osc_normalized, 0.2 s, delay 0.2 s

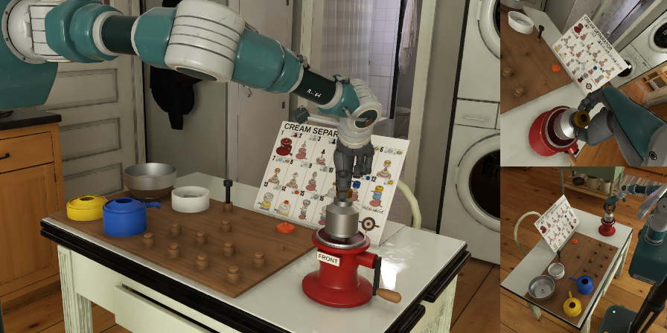R 412 -577 1003, 0 1 -100, 93 36 1, 31, tips 15 24 124, 24 69 126, 7 71 126, -10 40 66, -21 39 60. Camera -517 -962 1329, 80 53 -27, 56 -83 2

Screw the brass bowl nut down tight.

[-0.006, -0.007, 0.002, -0.015, 0.008, -0.277, 0.54, 0.006, 0.022, -0.006, -0.005, -0.037, 0.001, 0.000, -0.045, -0.003, 0.000, 0.000, -0.006, -0.001, 0.000, -0.007]
